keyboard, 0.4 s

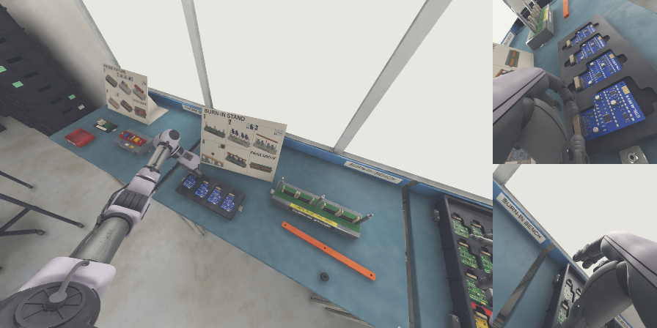R 610 494 53, 34 93 15, 41 -28 87, 96, tips 15 -12 123, 26 105 124, 5 106 125, -16 106 122, -40 102 103. L -267 720 470, 2 100 -1, -95 3 30, 14, tips 15 -25 109, 23 -65 110, 5 -44 64, -12 -42 56, -27 -39 52. Base. Camera 744, 0 80 60, 100 0 0

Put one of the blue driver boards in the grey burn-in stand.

L> f3 w1 z4 thumb -2 12 3 index 1 -13 5 middle 0 -1 0 ring 0 -1 0
